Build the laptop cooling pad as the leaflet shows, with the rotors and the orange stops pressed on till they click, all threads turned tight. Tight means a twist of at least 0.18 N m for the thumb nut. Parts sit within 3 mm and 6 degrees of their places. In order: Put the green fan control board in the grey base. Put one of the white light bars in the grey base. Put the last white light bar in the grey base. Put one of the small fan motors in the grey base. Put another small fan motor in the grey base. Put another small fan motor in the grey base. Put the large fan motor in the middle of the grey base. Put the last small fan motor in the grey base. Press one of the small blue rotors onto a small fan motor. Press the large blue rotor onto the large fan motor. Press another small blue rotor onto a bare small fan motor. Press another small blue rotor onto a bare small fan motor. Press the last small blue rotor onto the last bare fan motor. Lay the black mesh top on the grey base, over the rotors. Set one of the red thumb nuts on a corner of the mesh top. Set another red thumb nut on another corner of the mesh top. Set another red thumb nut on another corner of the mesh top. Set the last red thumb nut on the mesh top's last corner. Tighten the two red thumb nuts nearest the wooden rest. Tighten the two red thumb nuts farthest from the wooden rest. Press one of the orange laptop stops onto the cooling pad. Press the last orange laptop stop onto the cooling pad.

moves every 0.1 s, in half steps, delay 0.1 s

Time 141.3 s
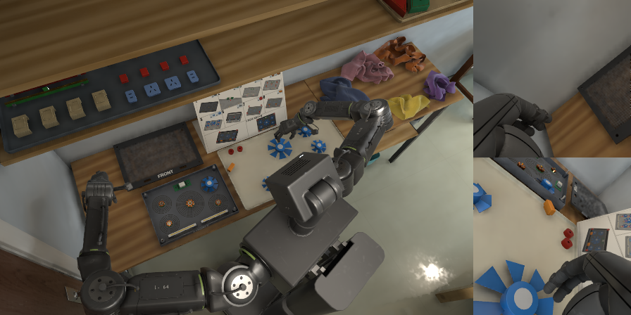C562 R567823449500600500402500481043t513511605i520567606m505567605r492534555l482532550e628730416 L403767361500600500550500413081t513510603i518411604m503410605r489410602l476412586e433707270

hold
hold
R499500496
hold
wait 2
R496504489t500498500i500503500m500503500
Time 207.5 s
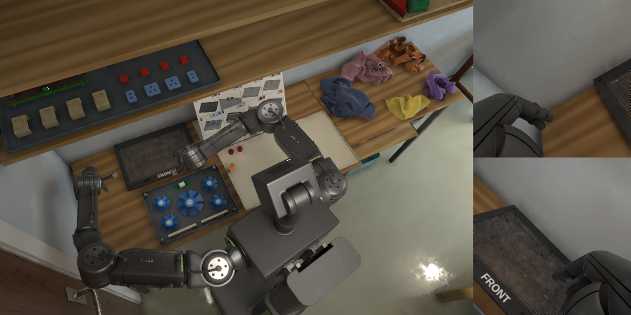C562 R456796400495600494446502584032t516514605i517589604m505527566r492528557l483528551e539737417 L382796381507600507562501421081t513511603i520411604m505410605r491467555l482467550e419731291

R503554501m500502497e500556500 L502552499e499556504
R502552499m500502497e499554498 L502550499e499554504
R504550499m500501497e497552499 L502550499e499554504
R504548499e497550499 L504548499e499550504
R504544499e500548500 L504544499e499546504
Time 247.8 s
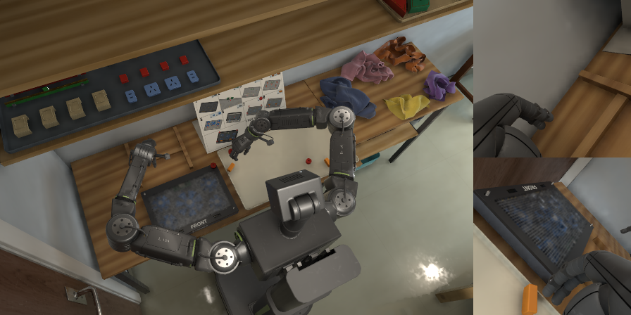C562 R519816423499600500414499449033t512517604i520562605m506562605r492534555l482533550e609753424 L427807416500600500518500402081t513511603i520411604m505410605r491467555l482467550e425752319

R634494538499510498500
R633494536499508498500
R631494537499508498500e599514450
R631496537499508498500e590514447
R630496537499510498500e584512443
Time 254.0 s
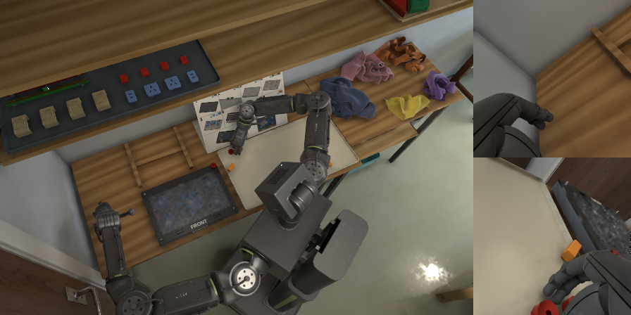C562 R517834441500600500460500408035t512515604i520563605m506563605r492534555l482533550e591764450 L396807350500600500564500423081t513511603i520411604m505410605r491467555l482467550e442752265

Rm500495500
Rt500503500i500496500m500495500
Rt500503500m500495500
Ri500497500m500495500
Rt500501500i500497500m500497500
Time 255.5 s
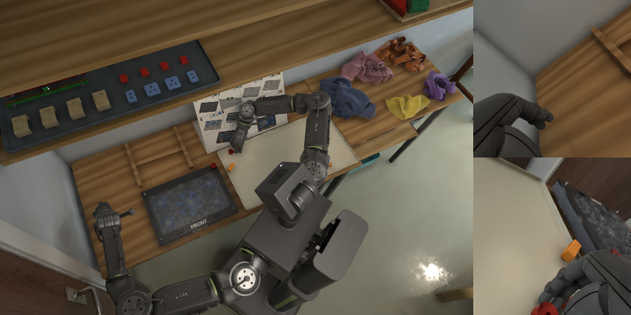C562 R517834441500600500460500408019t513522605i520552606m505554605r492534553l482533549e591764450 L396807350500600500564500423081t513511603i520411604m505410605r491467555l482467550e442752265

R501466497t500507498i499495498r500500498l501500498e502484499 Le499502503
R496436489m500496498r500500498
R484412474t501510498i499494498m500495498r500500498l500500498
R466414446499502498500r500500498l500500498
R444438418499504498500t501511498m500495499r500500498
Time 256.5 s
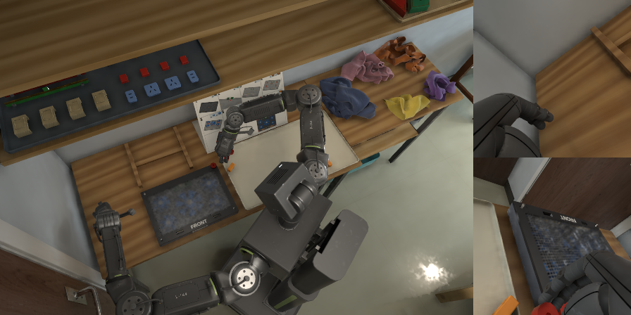C562 R499817417501600501456501410018t512522605i520551605m505553605r492534548l482534544e580756451 L395807350500600500564500423081t513511603i520411604m505410605r491467555l482467550e441752265

R417500378499506503500e378482485
R417500378499506503500e375476476
R417498378499506503500e374474466
R419500378499508503500r500501499l500501499e374476455
R420500380499508503500e377478445
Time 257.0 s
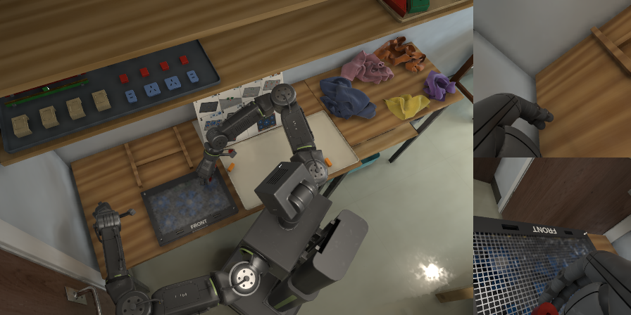C562 R481817392501600501453501412018t512522605i520551605m505553605r491535548l482534543e554751448 L395807350500600500564500423081t513511603i520411604m505410605r491467555l482467550e442752265

R420500380e377480433
R418498380499506503500e383484425
R417498378499506503500e387486414
R417498378499508503500e393492406
R419500378e401496399
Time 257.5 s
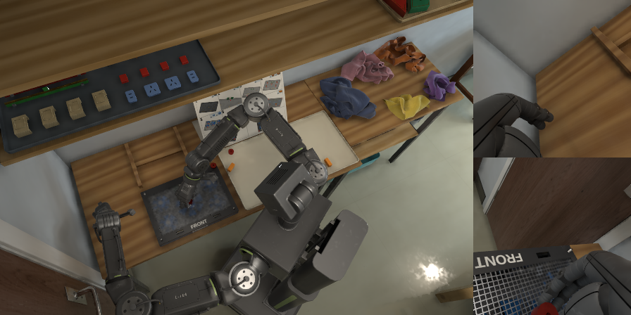C562 R463817366501600501449502414018t512522605i520551605m505553605r492536547l482535542e528747434 L395807350500600500564500423081t513511603i520411604m505410605r491467555l482467550e442752265

R420500380499506503500
R420502380499506503500
R420504382499508503500e428542396
R430512397e440558409
R448526423e457570430
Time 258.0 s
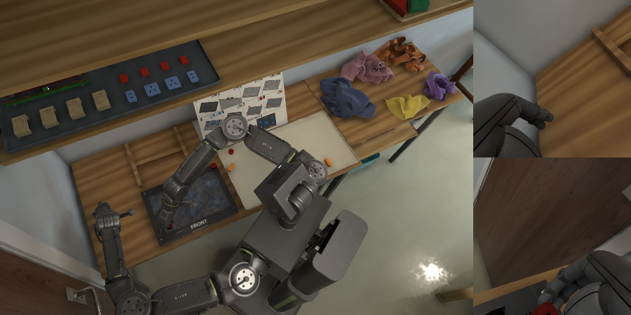C562 R446818341502600501445502417018t512522605i520551605m505553605r492536547l482535542e509749412 L395807350500600500564500423081t513511603i520411604m505410605r491467555l482467550e442752265

R469530454499504504500e475560458
R486522477
hold
hold
hold
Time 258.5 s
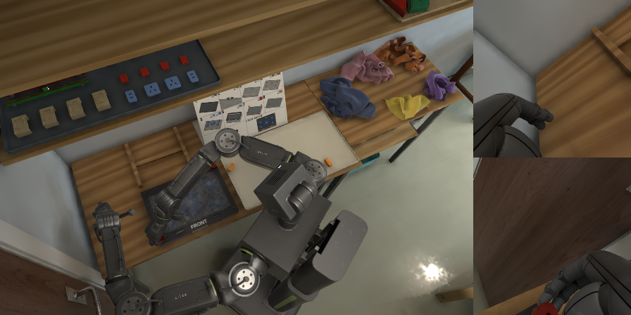C562 R440822333501600500443501418018t512522605i520551605m505553605r492536547l482535542e503758403 L395807350500600500564500423081t513511603i520411604m505410605r491467555l482467550e442752265

hold
R504502501
R504504499e501516502
R504506499e498526501
R502506499e501526504
R503508501e499524503
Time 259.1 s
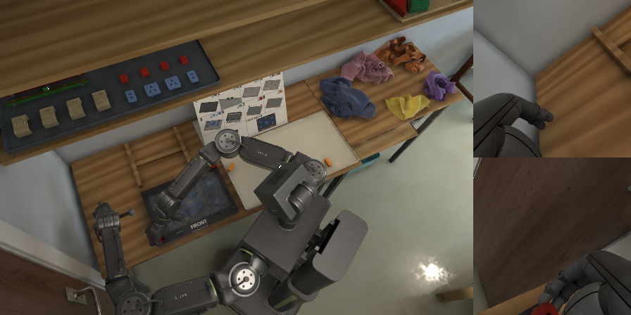C562 R440823333500600500443500418018t512522605i520551605m505553605r492536547l482535542e503760403 L395807350500600500564500423081t513511603i520411604m505410605r491467555l482467550e442752265

R503510501e500526500
R504510501e500524500
R504508501e500522500
Re500518500
hold
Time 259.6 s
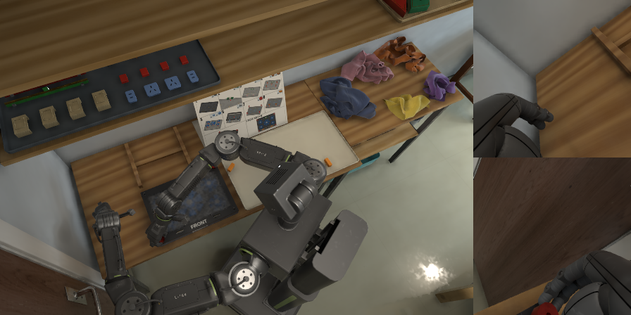C562 R440825333500600500443500418017t512522605i520551605m505553605r492536547l482535542e504765404 L395807350500600500564500423081t513511603i520411604m505410605r491467555l482467550e441752265

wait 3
Rt501506498i500497499m500497499
Rt501500500i500499500m500499500
Rt500499500i500501500m500501500
R502500499t500498500i500502500m500502500
Rt500498500i500502500m500502500
Rt500497500i500503500m500503500
Rt500493500i500511500m500508500r500499503l500499503
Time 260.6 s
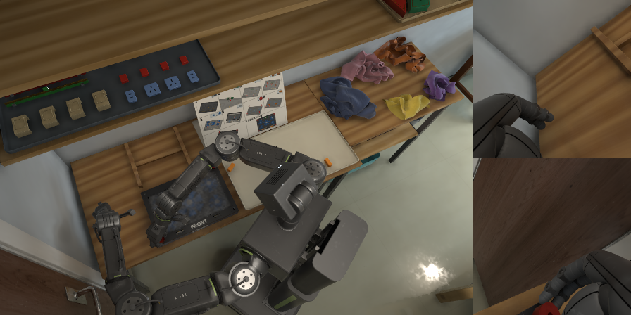C562 R440825333500600500443500418022t512519605i520553605m505556605r492536547l482535542e504766404 L395807350500600500564500423081t513511603i520411604m505410605r491467555l482467550e442752265

Rt500495500l500499502
Rt501498500r500499506l501498505
Rr500500504l500499502
Rr500500502l501498503
Rr500500502l500499502
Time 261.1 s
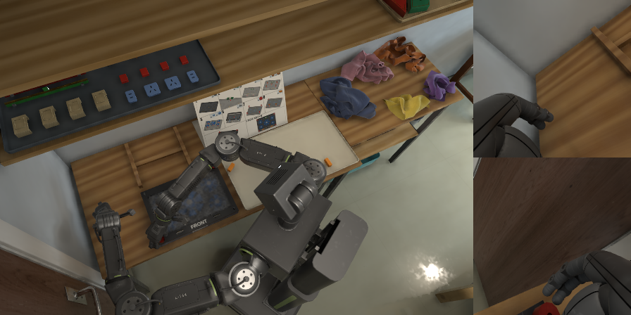C562 R440825333500600500443500418036t513515605i520564605m505564605r492535552l482533547e504766404 L395807350500600500564500423081t513511603i520411604m505410605r491467555l482467550e442752265

R506488504
R510470509l500500501e505502513
R521458531500502500500r500500501l501500501e518510538
R538454561e535512568
R555462591500504500500
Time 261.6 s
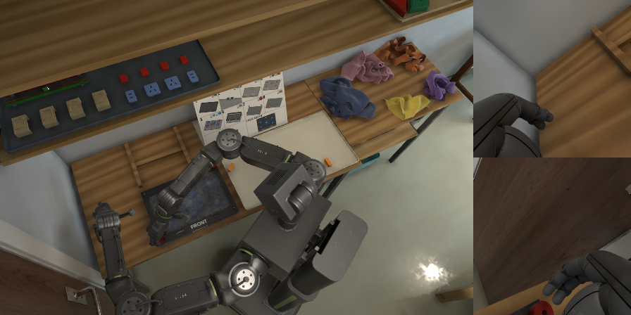C562 R442821336500600500443500418036t513515605i520564605m505564605r492534554l482532549e505766407 L395807350500600500564500423081t513511603i520411604m505410605r491467555l482467550e442752265

R567478608500506500500r500499501
R572490615500506500500
R573498617499506498500e586498599
R573500618499506498500e591498591
R573500618501506497500e597494585
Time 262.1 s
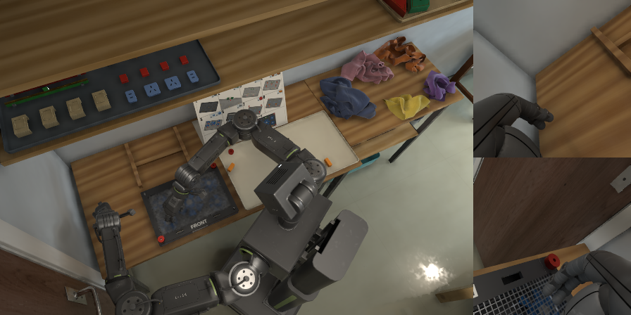C562 R455817358499600500439500421036t513515605i520564605m505564605r492534556l483532549e519766428 L395807350500600500564500423081t513511603i520411604m505410605r491467555l482467550e442752265

R573498618501508497500e600496575
R573500618e609498570
R573500618499506498500
R573500618499506498500
R575500618499506498500
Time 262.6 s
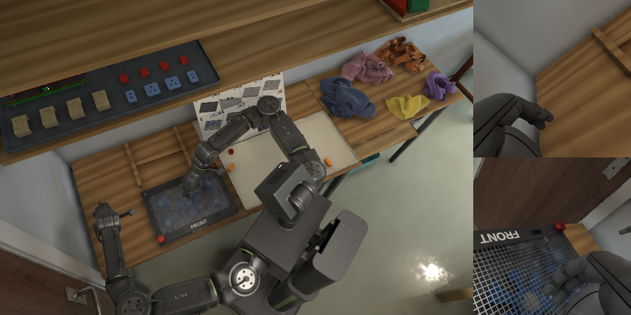C562 R470817383499600500435500424036t513515605i520564605m505564605r492534556l483532549e542765444 L395807350500600500564500423081t513511603i520411604m505410605r491467555l482467550e442752265

R575500618499506498500
R573500618499506498500e619498526
R573502618501508497500
R573500618501508497500
R573500618
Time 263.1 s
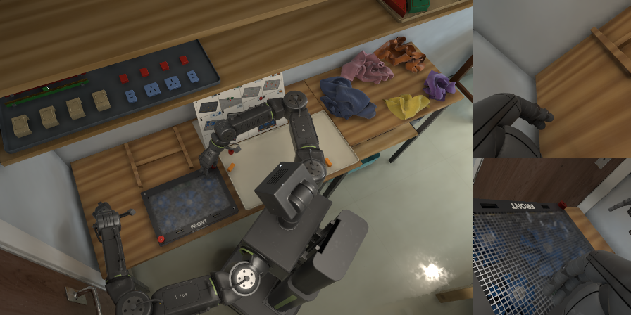C562 R486817408500600500432500427036t513515605i520564605m505564605r492534556l483532549e568766451 L395807350500600500564500423081t513511603i520411604m505410605r491467555l482467550e442752265

R573500618500506500500
R571500619500506500500
R571506617500508500500
R569514613501506497500
R559526596501506497500
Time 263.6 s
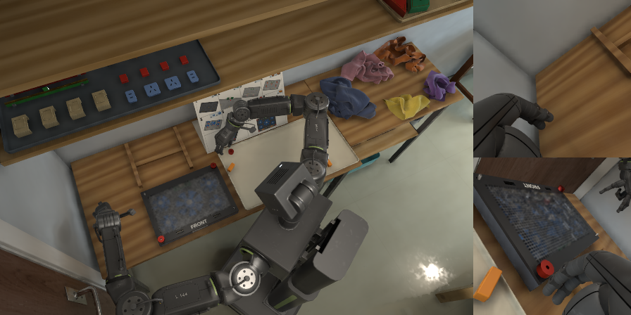C562 R501818433499600499428499430036t513515605i520564605m505564605r492534556l483532549e588767450 L396807350500600500564500423081t513511603i520411604m505410605r491467555l482467550e442752265

R542538566
R523538536
R512526515
hold
hold
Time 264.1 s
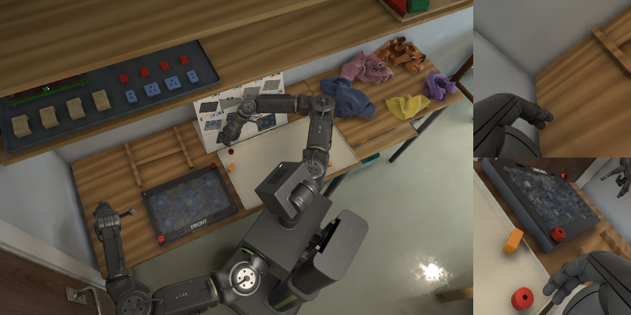C562 R508824444500600500427500432036t513515605i520564605m505564605r492534556l483532549e595768449 L395807350500600500564500423081t513511603i520411604m505410605r491467555l482467550e441752265

hold
R497504486i500499500
R495512474e494498502
R494528460e492498503
R494538458e488508502
R496544465e488512502
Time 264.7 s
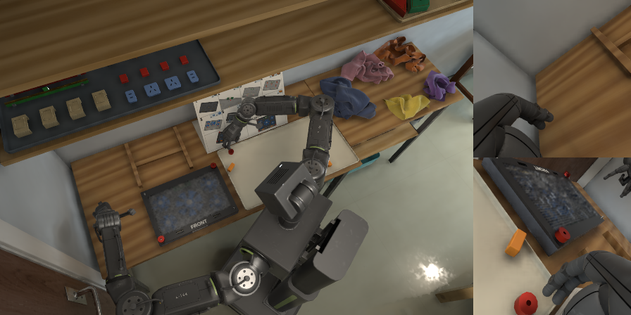C562 R507826441500600500427500432036t513515605i520563605m505564605r492534556l483532549e594768449 L396807350500600500564500423081t513511603i520411604m505410605r491467555l482467550e441752265

R498542482
R500528494
R501514497
R502504499501500502500
hold
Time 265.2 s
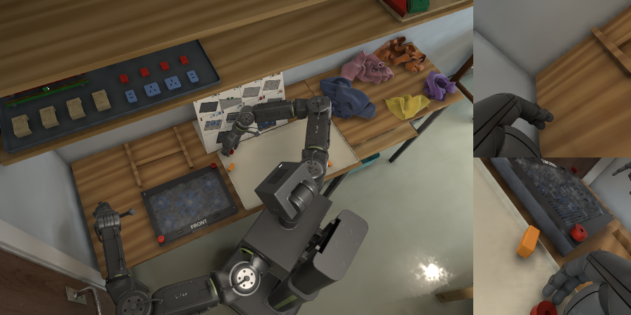C562 R506834437501600500427500432036t513515605i520563605m505564605r492534556l483532549e593770449 L395807350500600500564500423081t513511603i520411604m505410605r491467555l482467550e441752265

R502498499
hold
Rt500505500i500495500m500495500
hold
Rt500505500i500495500m500495500
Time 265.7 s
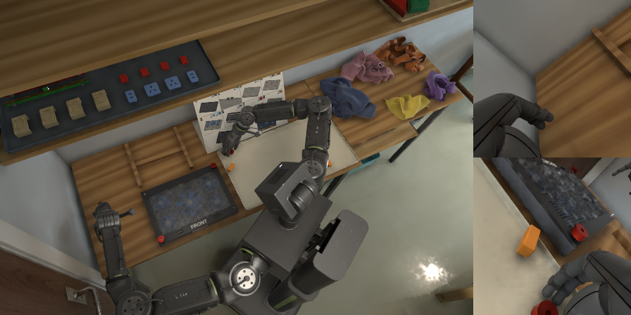C562 R507834437500600500427500432031t513517605i520560605m505561605r492534556l483532549e593770449 L395807350500600500564500423081t513511603i520411604m505410605r491467555l482467550e441752265

Rt500505500i500495500m500495500
Rt500504500i500495500m500495500
Rt500505500i500494500m500495500
Rt500501500i500499500m500499500
Rt500506498i499498499m500498499r500500499l500501500
Rt501511497i499496498m500496498r500500497l500501498
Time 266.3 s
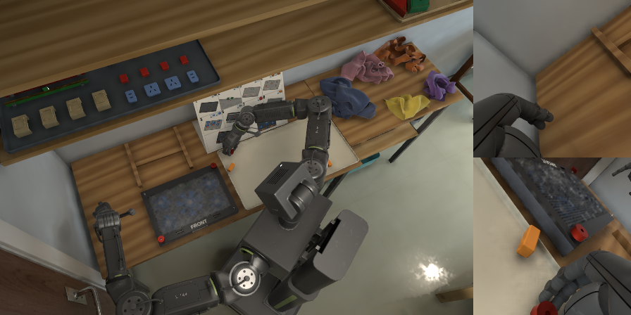C562 R507834437500600500427500432021t513521605i520554606m505555606r492534556l483532549e593770449 L395807350500600500564500423081t513511603i520411604m505410605r491467555l482467550e441752265

Rt501513496i499494498m500495497
R501486497l500500498
R501466497i499493498m500494498r500500498l500500498
R492438494500502500500r500500498
R478412485500506500500r500500498l501501498
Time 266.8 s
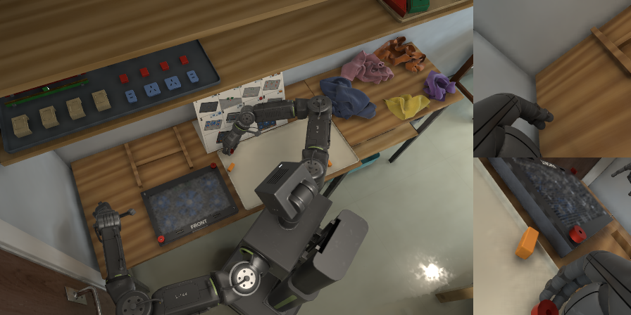C562 R507832437500600500427500432019t513523604i520554605m505555605r492534552l482533547e593769449 L395807350500600500564500423081t513511603i520411604m505410605r491467555l482467550e441752265

R450412467500512500500
R421436445500520500500r500500498l500500498e439484513
R398464432498528501500e412488514
R386484423498532501500e391488510
R381494421498532501500r500501498l500501499e381492504
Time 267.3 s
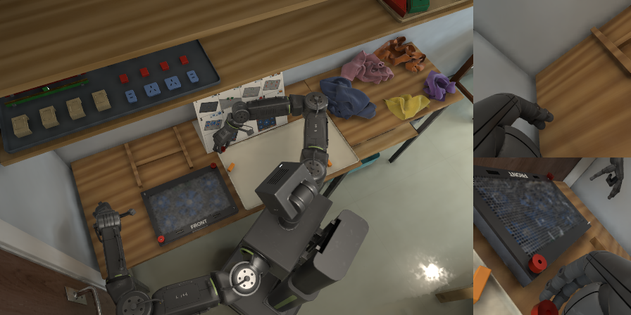C562 R495818430500600500420500440019t513523604i520554605m505555605r492533549l482534544e585766451 L396807350500600500564500423081t513511603i520411604m505410605r491467555l482467550e442752265

R381498421501532502500
R381498421501532502500
R383500420501534502500
R382500418501534504500
R381500419501534504500r499501499
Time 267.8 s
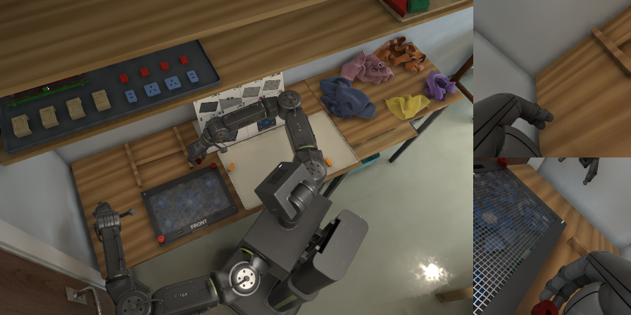C562 R469817414501600500408501460019t513523604i520554605m505555605r492534548l482535543e559764450 L395807350500600500564500423081t513511603i520411604m505410605r491467555l482467550e442752265

R381498421501532504500e368498442
R381498421499532503500e373500432
R381498421499532503500e377498422
R382500423501534504500
R382502423501534504500
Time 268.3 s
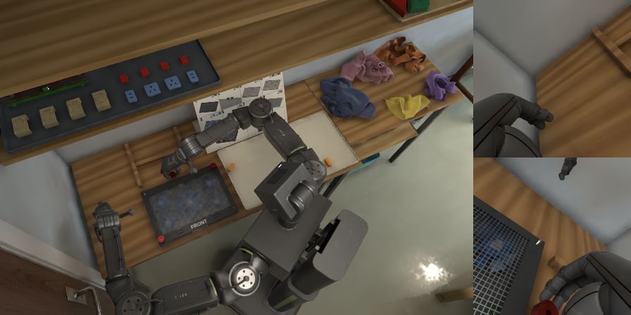C562 R443817397501600499401501483019t513523604i520554605m505555605r491535547l482535543e531764438 L395807350500600500564500423081t513511603i520411604m505410605r491467555l482467550e442752265

R384504424501534504500
R402514432501528502500
R427528449501520502500
R457530468501512502500
R481522488501508504500
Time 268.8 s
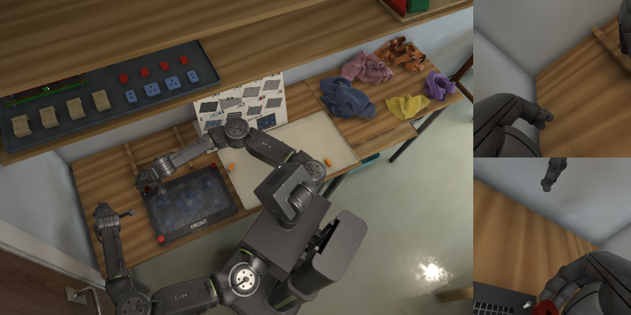C562 R420819382501600500400501505019t513523604i520554605m505555605r491535547l482535543e510767417 L395807350500600500564500423081t513511603i520411604m505410605r491467555l482467550e442753265

hold
hold
R502500499
hold
hold
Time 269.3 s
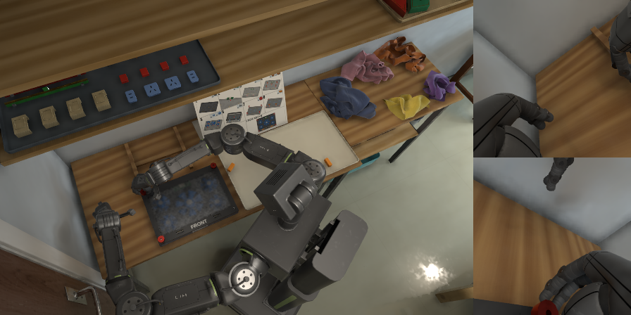C562 R417822381500600500400500508019t513523604i520554605m505555605r491535547l482535543e508768413 L395807350500600500564500423081t513511603i520411604m505410605r491467555l482467550e442753265

R504502501
R504504501
R504508501
R503510501e495500493
R503510501
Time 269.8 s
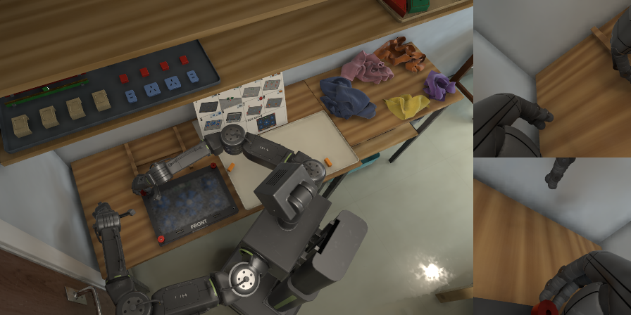C562 R417823381500600500400500508019t513523604i520554605m505555605r491535547l482535543e508769413 L395807350500600500564500423081t513511603i520411604m505410605r491467555l482467550e442753265

R503510501
R504510501
R504508499
R504504499
hold
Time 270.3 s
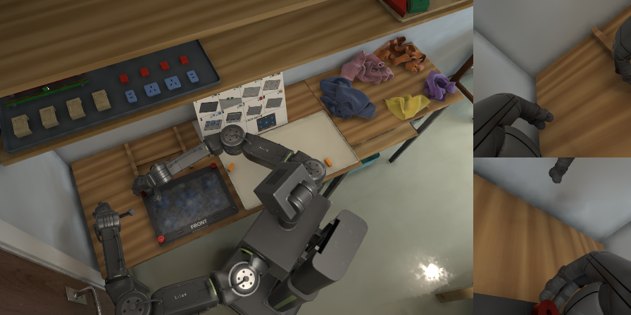C562 R417825381499600500400499509018t513524604i520554605m505555605r491535547l482535543e508769413 L395807350500600500564500423081t513511603i520411604m505410605r491467555l482467550e442752265

hold
Rt500508498i499495498m500495498r500501500
Rt500503500i500498500m500498500
Rt500499500i500501500m500501500r500499500
Rt500499500i500501500m500501500r500499500
Rt500498500i500502500m500502500
R503500501t500498500i500502500m500502500
Rt500495500i500506500m500505500r500500501l500500501
Rl500499503
Rr500499505
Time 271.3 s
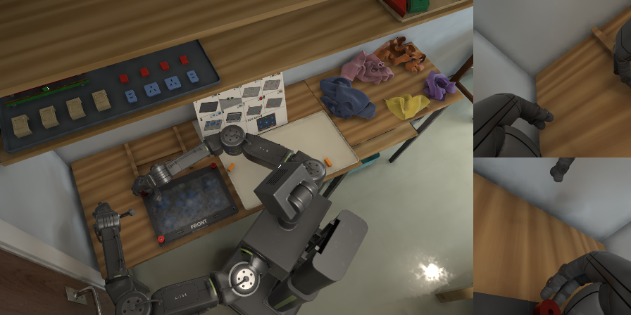C562 R417826381500600500400500508029t512519604i521560605m505561606r491535548l482535544e508770413 L395807350500600500564500423081t513511603i520411604m505410605r491467555l482467550e442752265

Ri499501500r500499504l501499504
R504496501l501499503
R510480503500498500500r500500502l501499503
R518462509500494500500
R547450524500486500500r500500502
